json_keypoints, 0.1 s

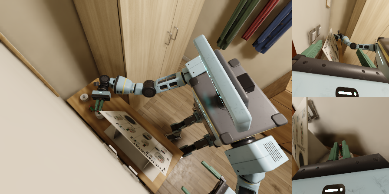R 698 -244 117, 35 93 -1, 93 -35 -2, 13. L 362 236 337, 44 -89 -7, -90 -44 4, 110. Base. Camera 568 166 921, -19 -45 -87, -95 30 6
{"right": {"points": [655.4, -356.5, 118.1, 682.7, -238.5, 117.3, 713.3, -250.1, 116.6]}, "left": {"points": [309.4, 342.9, 345.2, 304.1, 206.7, 339.4, 420.5, 264.3, 334.2]}, "base": [0.0, 0.0, 0.000]}

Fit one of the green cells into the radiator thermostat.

{"right": {"points": [655.4, -356.5, 108.1, 688.7, -240.7, 107.1, 707.3, -247.8, 106.7]}, "left": {"points": [309.5, 342.8, 345.1, 304.2, 206.6, 339.3, 420.6, 264.3, 334.1]}}
